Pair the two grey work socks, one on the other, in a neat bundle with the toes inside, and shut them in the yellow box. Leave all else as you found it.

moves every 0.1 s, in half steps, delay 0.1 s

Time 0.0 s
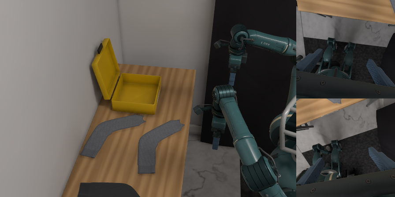C542 R585743551500600500527500596110e656716550 L559754473500600499527500596110e573712400

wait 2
R501498504501502502500
R504498507499506504500
R508496512498508509500
R511494515499510511500
R512492519498514513500e526520517
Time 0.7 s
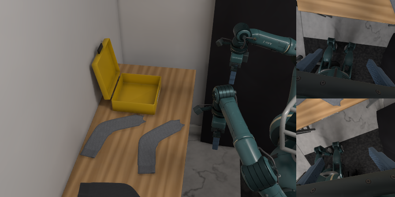C542 R587742553494600500532502595110e659718551 L559754473500600499527501596110e573712400

R513492523496518516500e529526520
R517492528496522520500e536530522
R518492532494524523500e540534523
R519492534493524525500e539542526
R517492535491526526500e538548528
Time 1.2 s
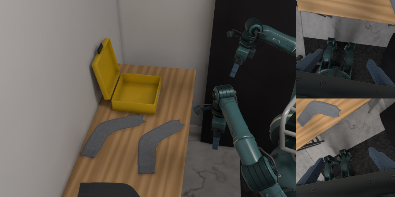C542 R591739561475597498549514586110e669727557 L559754473500600499527500596110e573712400

R517492535488528529500e536554531
R515494535486528531500e535562531
R510494534483528532500e529570533
R505494532479528534500e521574535
R500492529477528534500e513578536
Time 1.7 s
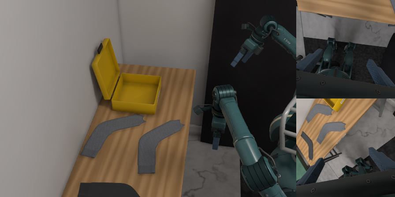C542 R595737570447585495561542567110e677744566 L559754473500600499527500596110e573712400

R495494525473528535500e502580535
R487496519468528533500e490582535
R476500509460526527500e478576532
R463508496450526521500e464574532
R453512483444524515500e453570531
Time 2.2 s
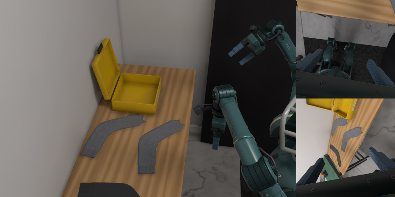C542 R590737574424563486558576530110e673765575 L559754473500600499527500596110e573712400

R444508467440520510500e441560526
R435502453439516506500e431550521
R429500438442510501500
R422504428450500492500e408526515 Le500500500
R417518425464490484500e401514511
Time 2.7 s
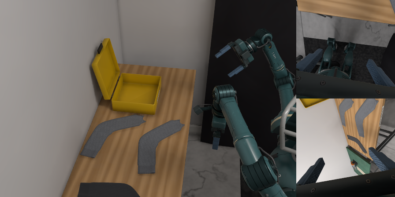C542 R570739559421549463558578479110e654777581 L559754473500600499527501596110e573712400

R415538426478482475500e405502504 Le499498498
R422552428492476473500e415494496 Le499502498
R429554425500476473500e420486491 Le500506500
R434552422504478472500e421480486
R442550419508478472500e423470481
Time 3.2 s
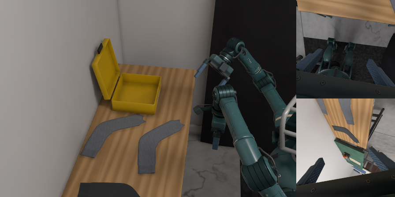C542 R550752538445564447580559489110e629775579 L559754473500600499527501596110e573712400

R450550419513480473500e428464478
R457550421517482474500e434462474
R463548426522486475500e434458470
R470546434524488476500e444450467
R476544442527490477500e452446465
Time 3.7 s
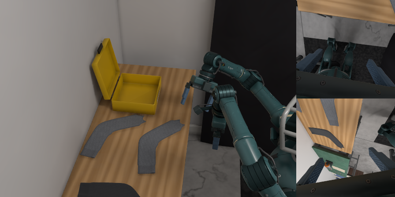C542 R541764520469582453591540509110e612764572 L559754473500600499527501596110e573712400

R482542453529494479500e455448461
R485538463530496481500e461452462
R487534472531498484500e468452462
R490530480529500487500e473450460
R492526488529502487500e478454461
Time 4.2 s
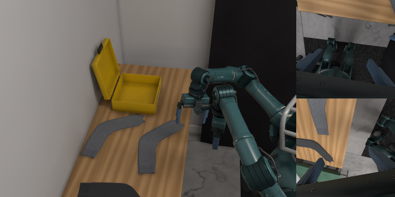C542 R536775510486596476596519521110e602750561 L559754473500600499527501596110e573712400

R494522494528504489500e482456462
R494516500529504491500e486458462
R495512506527504492500e490462466
R496508507524504495500e493466469
R497506509522506496500e496470472
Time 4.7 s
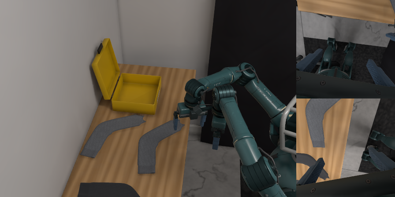C542 R535779510494600501598506520110e598740552 L559754473500600499527501596110e573712400

R497504511520506496500e496474474
R498502509516504497500e497478478
R498500509512504498500e499484484
R498500509510504499500e500488487
R499498504508502500500e499490490
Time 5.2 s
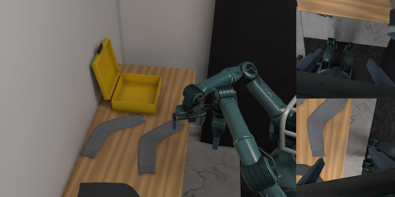C542 R534780513497599515599500516110e597735546 L559754473500600499527501596110e573712400

R499500502
hold
hold
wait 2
B501499500
B505495501
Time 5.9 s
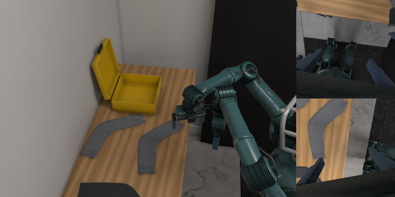C542 R534780513497598517599500516110e597734546 L559754473500600499527501596110e573712400

R500500500 B511490503
B516485504
B521481505
B526476505
B530472506
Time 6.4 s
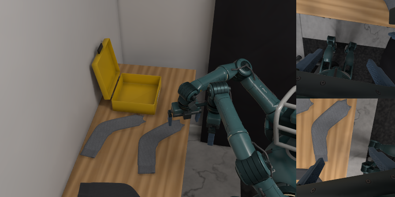C542 R528779521497598517598500517110e589734556 L553754481500600500526500597110e567712410

B533470508
B536467509
B538465509
B539463509
B540463509
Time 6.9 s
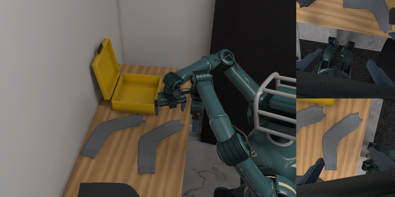C542 R512779539496598517598500520110e572734577 L538754500500600499523501597110e555712430

B541463509
B540464509
B539464509
B537466508
B534469507
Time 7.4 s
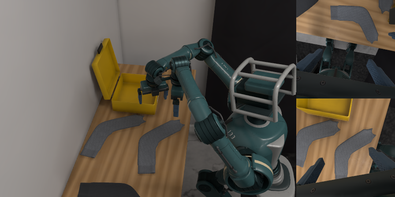C542 R494779559496598517597500524110e552734599 L521754521500600499520501598110e540712452

B530472507
B526475506
B522479505
B518484504
B512489503
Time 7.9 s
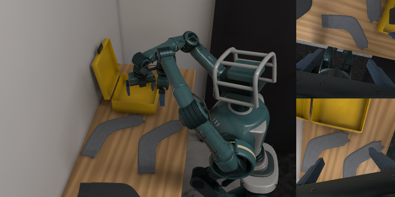C542 R480780574496599517597500526110e539734612 L508754537500600499517501598110e530712465

B507494502
hold
hold
hold
hold
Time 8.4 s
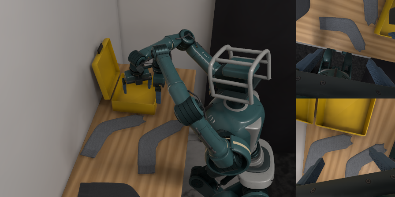C542 R478779575495598517597500526110e537734614 L507754538500600499517501599110e529712467

hold
R500504500500500500490 L486508496501500502490
R500510500500500500481 L470520492501502504481
R500518500 L448536487502502508500
R502524499500500500484 L428548482503504510485
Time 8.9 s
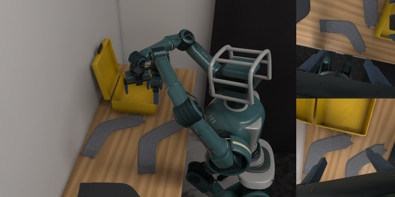C542 R478782575495598517597500526087e537735615 L499759536496600501518500598087e526714465

R502526501 L414556478503504511500e471522482
R502528501500500500489 L410562477502504514489e472522483
R502530501 L410560477502504514500e469526482
R502530499500500500490 L407560476502504514490e468528483
R502530499 L407562476504504513500e468530485
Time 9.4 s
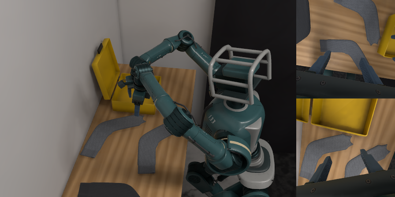C542 R479789575495598517597500526063e537737617 L477774530486599503522500598063e517721460

R502528501500500500490 L410560477504506513490e469532486
R502528501 L409560475502506514500e467536489
R502528499500500500489 L407560476502504514489e468538491
R502530499 L407560476504504513500e469538495
R502528501500500500490 L407560476504504513489
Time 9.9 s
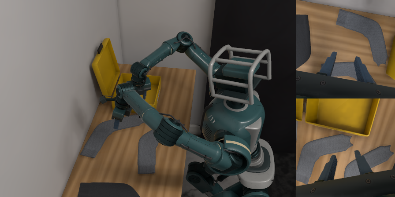C542 R480798575495598517597500526039e536740618 L450792524474596508527500596039e509730458

R502528501 L409560475503504516500
R502532501 L410560477503504516500
R501542502 L415566482503504511500e464564498
R500552506 L425572487503502510500e464568505
R499568511 L438580496e472562517
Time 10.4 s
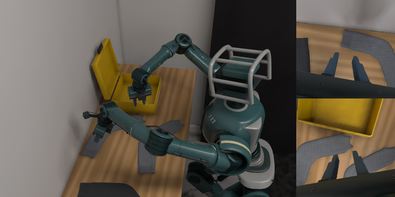C542 R480807576495598517597500526035e534744620 L429808519465593511530500595033e500746458

R498578513 L454578506501502504500
R497566509 L471562509
R498544507 L483542505
R499520504 L493518504
L499506502
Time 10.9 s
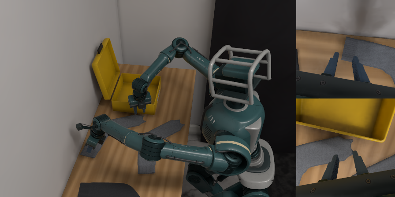C542 R480822578495598517597500526035e532751622 L422822520464593512531500595033e496756463

R500500500
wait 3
R501508502 L496508501
R499526504 L489524505
R498546507 L483542512
R497560509 L477556515
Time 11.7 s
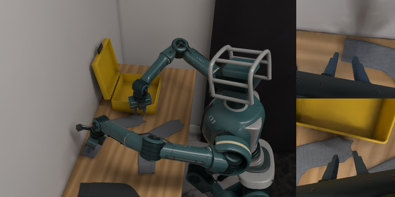C542 R479825579495598517597500526035e532753622 L420825521464592512531500595033e495760465

R497556509 L477554513
R498542507 L484540509
R499526504 L490522503
R501514502 L494512502
R501508502 L496508501
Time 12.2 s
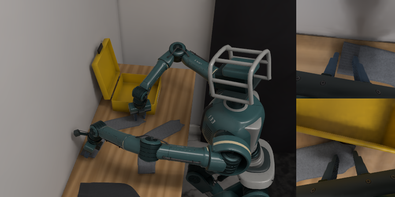C542 R479837581495598517597500526035e530758623 L416836523464592512531500595033e493768471

R501510502 L496510501
R501510502499500498500 L496510501
L498512501498502501500
R501508502
hold
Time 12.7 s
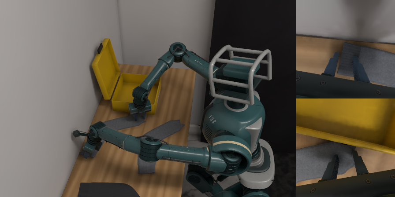C542 R479837581495598517597501526035e530758623 L416836524463592513532500595033e493769471

hold
R494508500 L502512506
R487508498499500498490 L503512511499498498484
R484508496499500498490 L505512515
R487508498501500498490 L505512517498500499467
R489508499501500498490 L503512511
